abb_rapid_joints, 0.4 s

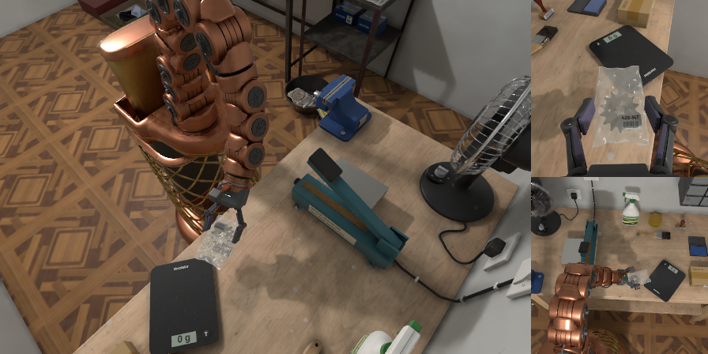R joints 5 6 -1 35 86 -14 152, 463 -245 102, 24 -72 -65, -95 -32 0, 74. Torso joints 606. Camera 773 -358 837, -39 36 -85, 73 68 -5
MoveAbsJ [5.2,6.0,-0.8,35.3,85.9,-14.4,152.4], vmax, fine, tool0;
g_MoveTo 73.8;
Set_torso [605.9];

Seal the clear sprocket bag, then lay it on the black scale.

MoveAbsJ [22.6,7.4,4.6,35.0,56.9,-14.8,154.7], vmax, fine, tool0;
g_MoveTo 70.2;
